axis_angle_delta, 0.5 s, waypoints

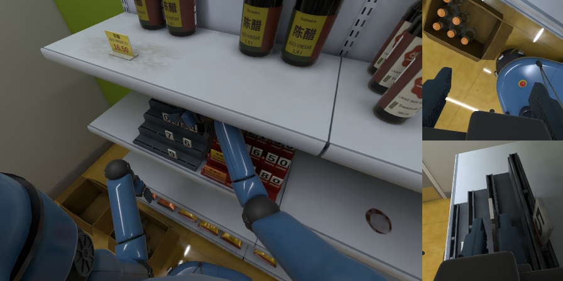R 595 274 1052, 22 85 -47, 97 -25 0, 19. L 349 386 786, 0 0 -100, 7 -100 0, 94. Base. Head 13 51. Camera 105 17 1556, 62 14 -77, 22 -98 0

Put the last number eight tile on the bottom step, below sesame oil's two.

right position: 0.0 0.0 0.0; rotation: -0.01 0.06 -1.00 0.5; gripper: 0.0
left position: 0.0 0.0 0.0
base: 0.0 0.0 0.0
